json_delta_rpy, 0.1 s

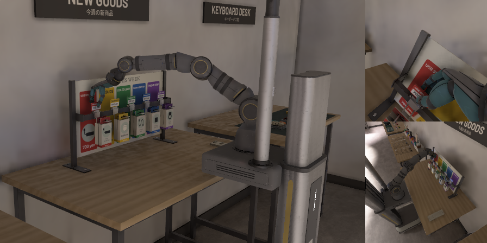R 657 277 273, 3 25 -97, 99 12 6, 15, tips 12 26 105, 18 53 106, 3 53 106. Base. Camera -687 1516 622, 57 -79 -22, -81 -59 3

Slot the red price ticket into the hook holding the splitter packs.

{"arm": {"position": {"x": 0.0, "y": 0.0, "z": 8.3}, "grip": 0.19}}
